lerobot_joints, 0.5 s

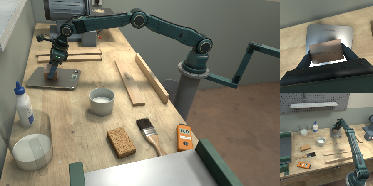R joints 53 69 38 -5 49 -4, 468 -584 49, 29 -28 -91, -69 -72 0, 87. Camera 1043 102 554, -76 -29 -58, -44 89 12
{"j1.pos": 52.7, "j2.pos": 68.9, "j3.pos": 38.4, "j4.pos": -5.1, "j5.pos": 48.8, "j6.pos": -4.2, "grip.pos": 79}

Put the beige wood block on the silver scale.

{"j1.pos": 52.7, "j2.pos": 69.5, "j3.pos": 38.4, "j4.pos": -5.1, "j5.pos": 48.4, "j6.pos": -4.2, "grip.pos": 70}
